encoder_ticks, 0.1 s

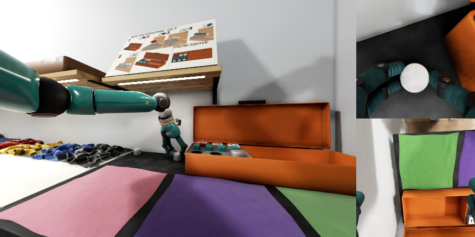R joints 160 -5 90 107 52 108 14, 394 -318 341, 0 0 -100, 0 100 0, 126, tips 0 -75 146, 12 74 147, -12 74 147. L joints 95 57 -58 85 -110 70 -64, 679 162 30, 38 -17 -91, -39 -92 1, 28, tips 0 23 145, 12 -21 147, -12 -23 147. Torso joints 348. Base. Head 15 0. Camera 177 23 182, 97 26 0, 26 -97 0
3865,1988,3076,3261,2645,3278,2202,126,0,-75,146,12,74,147,-12,74,147,3130,2691,1389,3011,796,2850,1325,28,0,23,145,12,-21,147,-12,-23,147,348,0,0,2048,2219,2048

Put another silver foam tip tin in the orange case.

3866,1988,3075,3262,2644,3278,2201,126,0,-75,146,12,74,147,-12,74,147,3129,2707,1394,3040,788,2851,1346,14,0,12,142,12,-13,144,-12,-15,145,348,0,0,2048,2220,2049
